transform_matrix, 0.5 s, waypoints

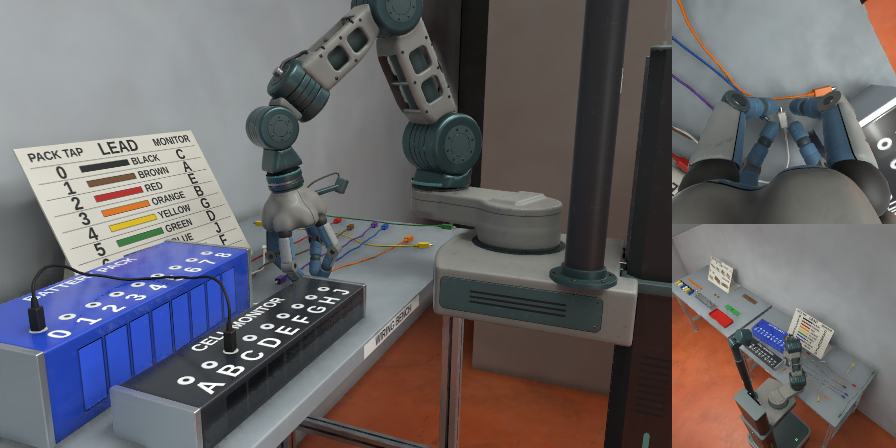R 378 181 38, -15 -17 -98, -12 98 -15, 29, tips 0 -24 157, 23 0 156, 0 23 157, -24 0 157. Base. Camera -119 1043 360, 45 -87 -23, -89 -46 -1
matrix: -0.982 -0.119 -0.147 0.378 -0.094 0.982 -0.166 0.181 0.164 -0.149 -0.975 0.038; gripper: 0.029; thumb: 0.000 -0.024 0.157; index: 0.023 0.000 0.156; middle: 0.000 0.023 0.157; ring: -0.024 0.000 0.157
base: 0.000 0.000 0.000

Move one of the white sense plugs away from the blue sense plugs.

matrix: -0.981 -0.132 -0.144 0.379 -0.107 0.980 -0.168 0.181 0.164 -0.150 -0.975 0.016; gripper: 0.031; thumb: 0.000 -0.025 0.158; index: 0.025 0.000 0.157; middle: 0.000 0.025 0.157; ring: -0.025 0.000 0.158
